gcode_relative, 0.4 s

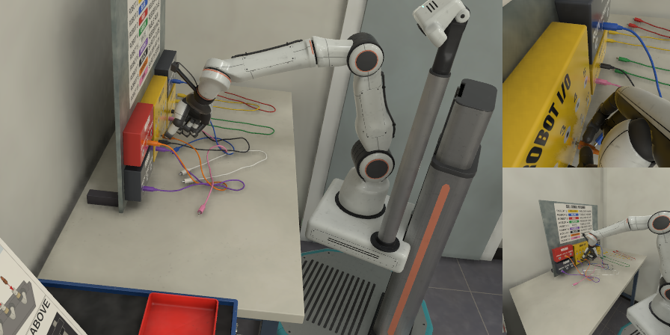R 663 258 69, 33 52 -79, 35 -84 -41, 0, tips 22 52 155, 26 79 157, 10 65 88, -15 62 79, -32 59 72. Base. Camera -102 1474 918, 30 -78 -55, -90 -42 11

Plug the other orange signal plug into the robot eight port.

G91 G1 X5.8 Y3.0 Z0.2
M100 (base) -0.3 -0.2 0.0
